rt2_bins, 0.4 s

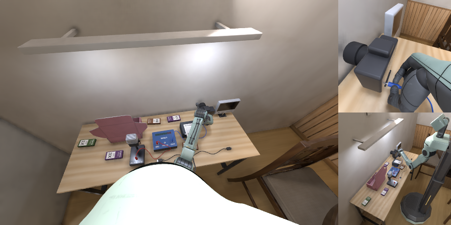R 607 -396 61, 40 12 -91, -9 -98 -17, 0, tips 22 41 129, 25 65 131, 8 54 76, -14 52 68. Base. Camera 105 -15 852, 63 -12 -77, -19 -98 0

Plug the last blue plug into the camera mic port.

0 129 128 128 128 128 128 255 129 137 123 130 120 122 128 128 128 128 128 128 128 128 128
